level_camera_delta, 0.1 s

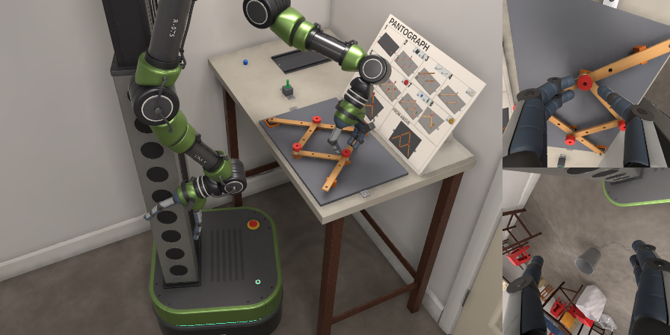R -266 1151 993, -52 85 -14, 85 52 -1, 126, tips 0 -75 146, 12 74 147, -12 74 147. L 226 997 1132, 0 100 0, -85 0 -53, 33, tips 0 25 146, 12 -25 146, -12 -25 147. Base. Camera 1869, -3 69 73, 100 4 0

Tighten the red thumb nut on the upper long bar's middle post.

R500500500 L501502499500500500501t500501500i500500500m500500500 B500500500
